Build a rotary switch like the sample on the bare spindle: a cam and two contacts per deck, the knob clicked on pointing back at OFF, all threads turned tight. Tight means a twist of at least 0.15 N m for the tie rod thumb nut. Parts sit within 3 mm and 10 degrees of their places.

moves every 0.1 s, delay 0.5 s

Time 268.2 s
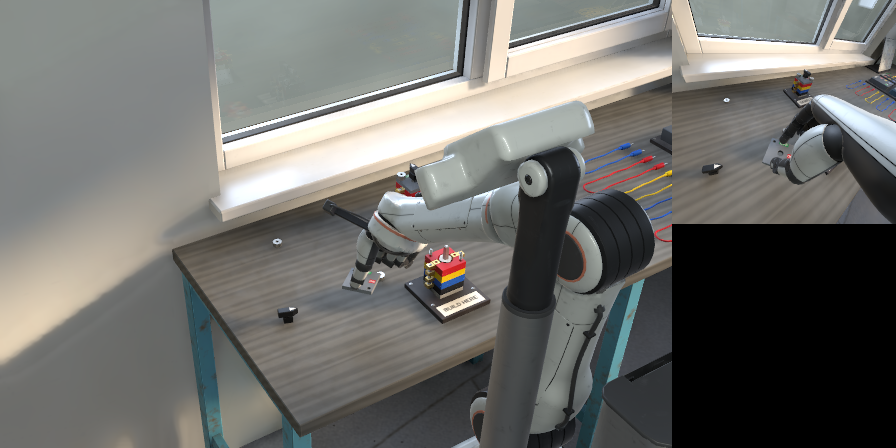C535 R509749563468594512534499594018t522541677i522595679m509564589r486561579l469560572e570643444

R513494507501493500500
R513495507501493500500
R514495508501493500500
R513495508500493500500
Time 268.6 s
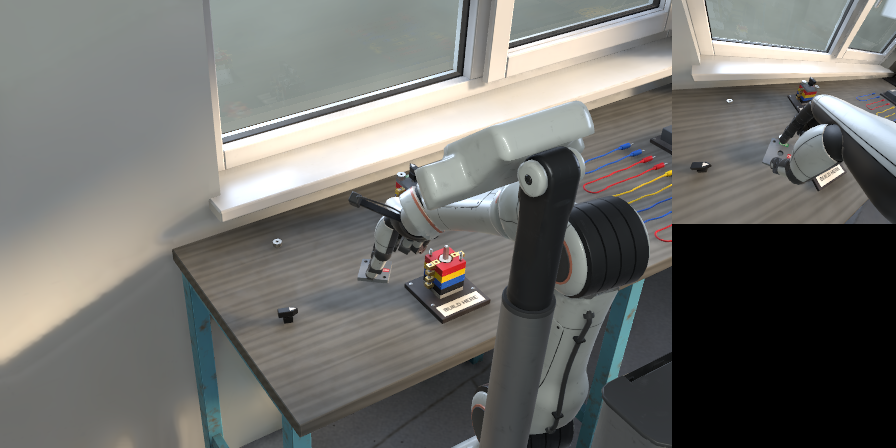C535 R516746567467594508520498598018t522541677i522595679m509564589r486561579l469560572e568643442

R514494508500491500500
R517493508500489500500
R519492510500488500500
R519492510500488500500
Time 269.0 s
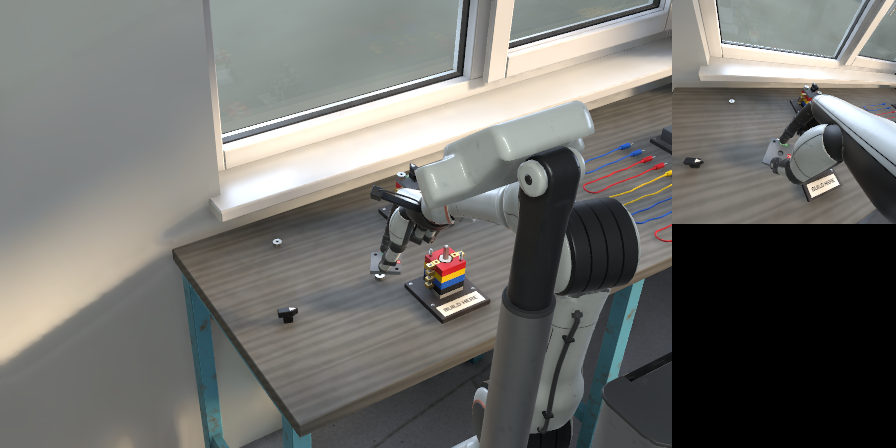C535 R521744570466594505509498600018t522541677i522595679m509564589r486561579l469560572e566643442

R520492510500488500500
R527493513501484500500
R534495516500479500500
R536499516500478500500
